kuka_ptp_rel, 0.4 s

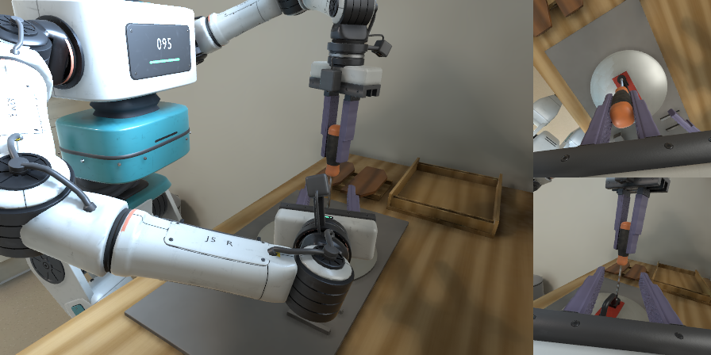R joints 62 39 -75 61 -17 76 -103, 517 -77 162, -14 99 -4, 99 14 0, 60. L joints 117 10 -114 76 121 -79 115, 502 33 196, 0 -1 -100, 85 -53 0, 29. Torso joints 321. Base. Camera 600 -634 416, -31 87 -39, 94 35 3

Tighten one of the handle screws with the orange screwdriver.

R: PTP_REL {A1 0.01, A2 -0.13, A3 -0.01, A4 -0.29, A5 0.02, A6 0.16, A7 -0.03}
L: PTP_REL {A1 -0.50, A2 0.28, A3 -0.28, A4 0.56, A5 -0.40, A6 1.10, A7 2.76}
L: GRIP(0.5)
